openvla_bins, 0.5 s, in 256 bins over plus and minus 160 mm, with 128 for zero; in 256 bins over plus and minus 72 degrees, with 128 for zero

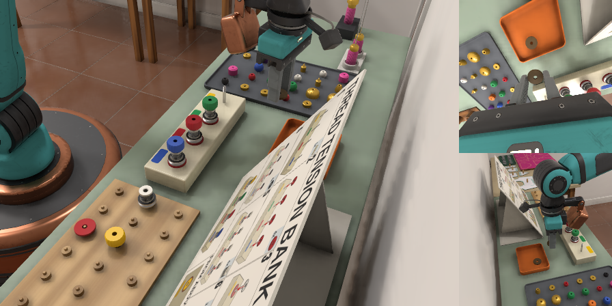R 90 -116 762, -3 73 68, -55 56 -62, 31. Camera 536, 2 -73 -68

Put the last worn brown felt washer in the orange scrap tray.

171 168 122 128 129 129 58
